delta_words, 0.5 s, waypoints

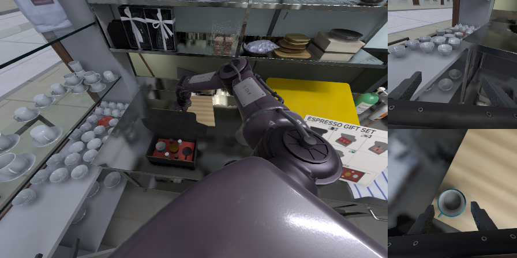R -89 634 646, -17 94 29, 87 0 50, 66. L -512 668 -63, -36 29 89, 93 4 36, 110. Base. Head -42 52. Camera 1577, 0 79 61, 100 0 0

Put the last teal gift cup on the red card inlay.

R left 1 down 2 tipaway 0 L near 1 tipaway 0 B500500500 E500500
